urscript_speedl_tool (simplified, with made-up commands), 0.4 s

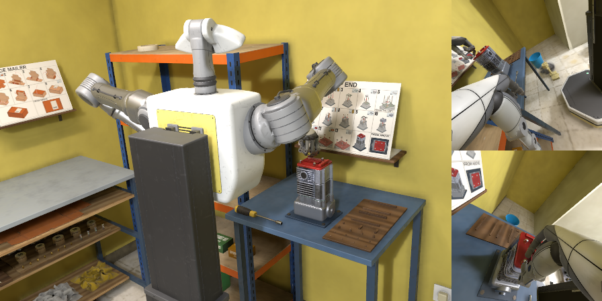R 285 576 1616, -1 100 1, 57 1 -82, 5, tips 17 35 122, 19 67 124, 7 47 80, -11 43 71. L -192 701 1605, 0 100 0, -93 0 36, 74, tips 9 10 133, 16 -112 134, 6 -47 81, -11 -43 72. Base. Camera 817, -2 31 95, 100 8 0

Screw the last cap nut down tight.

right: speedl(in_tool([0.000, 0.004, 0.000, 0.00, -0.02, -1.99]), a=5)
right: rq_move(241)
right: set_thumb([0.000, 0.000, 0.000])
right: set_index([0.000, 0.000, 0.000])
right: set_middle([0.000, 0.000, 0.000])
right: set_ring([0.000, 0.000, 0.000])
left: speedl(in_tool([0.000, 0.000, 0.000, 0.00, 0.00, 0.00]), a=5)
left: rq_move(73)
left: set_thumb([0.000, 0.000, 0.000])
left: set_index([0.000, 0.000, 0.000])
left: set_middle([0.000, 0.000, 0.000])
left: set_ring([0.000, 0.000, 0.000])
set_base([0.000, 0.000, 0.000])
